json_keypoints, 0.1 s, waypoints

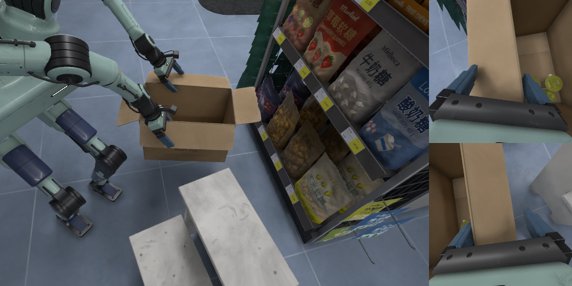R 245 304 424, 42 24 -87, 53 -85 2, 94. L 99 566 444, 48 35 -81, 28 -93 -23, 94. Camera 620 -229 1259, -20 57 -80, 86 48 13
{"right": {"points": [194.2, 274.8, 529.3, 214.4, 351.9, 423.1, 275.2, 255.5, 425.8]}, "left": {"points": [42.2, 524.0, 540.7, 115.3, 512.5, 430.4, 83.2, 618.6, 457.0]}}

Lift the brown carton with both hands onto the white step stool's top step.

{"right": {"points": [200.2, 269.5, 534.7, 221.7, 345.7, 428.0, 281.8, 248.9, 431.9]}, "left": {"points": [37.4, 531.0, 546.6, 108.7, 523.4, 434.8, 76.5, 628.2, 465.0]}}
